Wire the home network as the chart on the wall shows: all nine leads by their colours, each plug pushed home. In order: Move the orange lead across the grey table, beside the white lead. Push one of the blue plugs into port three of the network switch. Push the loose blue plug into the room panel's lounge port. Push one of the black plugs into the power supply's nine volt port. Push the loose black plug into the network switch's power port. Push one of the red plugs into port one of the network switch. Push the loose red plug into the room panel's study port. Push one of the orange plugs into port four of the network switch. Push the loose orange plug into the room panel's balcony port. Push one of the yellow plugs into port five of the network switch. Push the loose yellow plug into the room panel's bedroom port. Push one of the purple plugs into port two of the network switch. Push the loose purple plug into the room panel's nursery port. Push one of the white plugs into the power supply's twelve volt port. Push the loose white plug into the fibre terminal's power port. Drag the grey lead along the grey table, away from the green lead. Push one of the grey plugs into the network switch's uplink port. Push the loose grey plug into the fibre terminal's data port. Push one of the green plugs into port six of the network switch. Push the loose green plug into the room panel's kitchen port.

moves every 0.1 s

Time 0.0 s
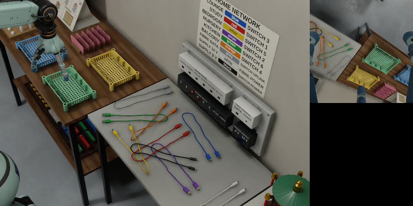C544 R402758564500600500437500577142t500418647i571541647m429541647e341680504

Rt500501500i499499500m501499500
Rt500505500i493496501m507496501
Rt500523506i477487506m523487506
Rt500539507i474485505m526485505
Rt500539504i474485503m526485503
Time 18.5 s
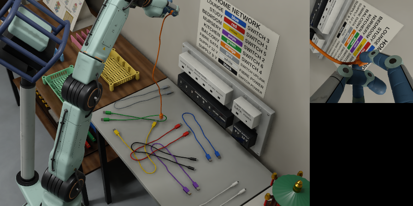C544 R512703574558564551548423542018t500529603i509500643m487498643e441728497

hold
hold
hold
hold
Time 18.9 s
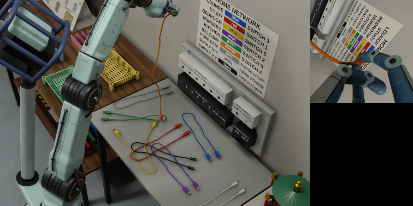C544 R512703574558564551548423542018t500529603i509500643m487498643e441728497

hold
hold
hold
hold
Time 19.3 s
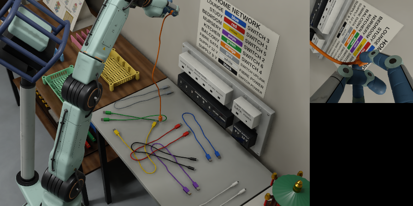C544 R512703574558564551548423542018t500529603i509500643m487498643e441728497

hold
hold
hold
hold
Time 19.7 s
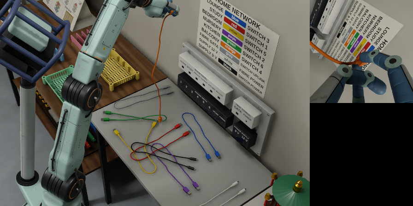C544 R512703574558564551548423542018t500529603i509500643m487498643e441728497

hold
hold
hold
hold
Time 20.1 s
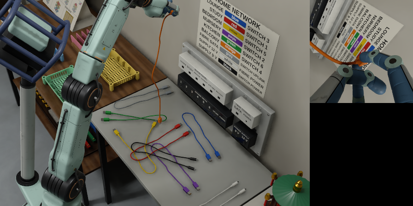C544 R512703574558564551548423542018t500529603i509500643m487498643e441728497

hold
hold
hold
hold
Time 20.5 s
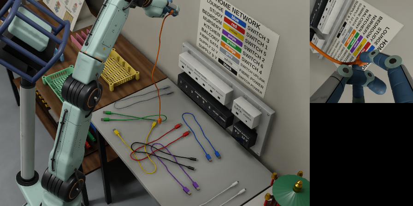C544 R512703574558564551548423542018t500529603i509500643m487498643e441728497

hold
hold
hold
hold
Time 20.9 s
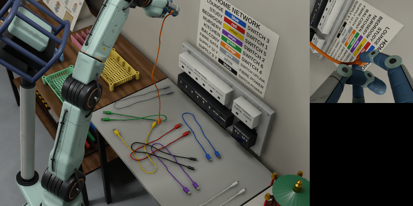C544 R512703574558564551548423542018t500529603i509500643m487498643e441728497

hold
hold
hold
hold
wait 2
